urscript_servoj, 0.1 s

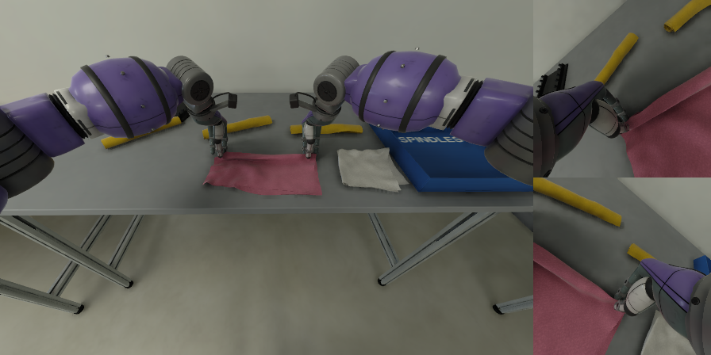R joints 122 30 -95 77 75 -71 49, 634 -121 886, -25 0 -97, 97 1 -25, 2, tips 15 35 125, 21 50 126, 4 53 126, -14 54 122. L joints 117 32 -86 77 70 -75 45, 635 134 886, -25 1 -97, -97 2 25, 0, tips 14 -38 124, 21 -53 125, 4 -53 125, -13 -55 123. Torso joints 357. Base. Head 0 46. Camera 188 0 1237, 70 0 -72, 0 -100 0
servoj([2.1324, 0.5280, -1.6517, 1.3378, 1.3099, -1.2326, 0.8571]) # right
rq_move(251) # right
set_thumb([0.015, 0.035, 0.125]) # right
set_index([0.021, 0.050, 0.126]) # right
set_middle([0.004, 0.053, 0.126]) # right
set_ring([-0.014, 0.054, 0.122]) # right
servoj([2.0442, 0.5544, -1.5050, 1.3364, 1.2284, -1.3008, 0.7926]) # left
rq_move(254) # left
set_thumb([0.014, -0.038, 0.124]) # left
set_index([0.021, -0.053, 0.125]) # left
set_middle([0.004, -0.053, 0.125]) # left
set_ring([-0.013, -0.055, 0.123]) # left
set_torso([0.357])
set_base([0.000, 0.000, 0.0000])
set_head([0.0000, 0.8003])

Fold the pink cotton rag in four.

servoj([2.1321, 0.5209, -1.6485, 1.3207, 1.3130, -1.2322, 0.8454]) # right
rq_move(140) # right
set_thumb([0.015, 0.015, 0.125]) # right
set_index([0.021, 0.078, 0.125]) # right
set_middle([0.004, 0.073, 0.126]) # right
set_ring([-0.014, 0.073, 0.122]) # right
servoj([2.0452, 0.5440, -1.5021, 1.3132, 1.2311, -1.2989, 0.7788]) # left
rq_move(144) # left
set_thumb([0.015, -0.015, 0.124]) # left
set_index([0.020, -0.075, 0.125]) # left
set_middle([0.004, -0.072, 0.125]) # left
set_ring([-0.013, -0.075, 0.122]) # left
set_head([0.0000, 0.7979])
